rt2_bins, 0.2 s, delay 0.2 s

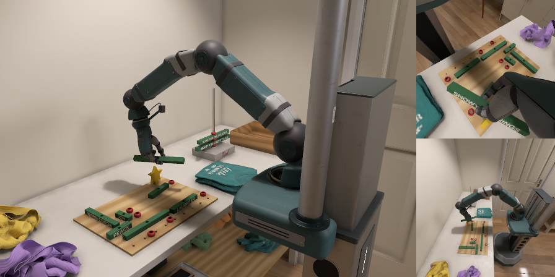R 565 11 882, -14 -62 -78, -30 77 -56, 6, tips 15 32 124, 16 62 126, 7 45 62. Base. Camera -283 837 1371, 57 -75 -33, -80 -61 0

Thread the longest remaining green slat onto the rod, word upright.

0 143 117 136 128 103 76 255 128 128 128 128 128 128 128 128 128 128 128 128
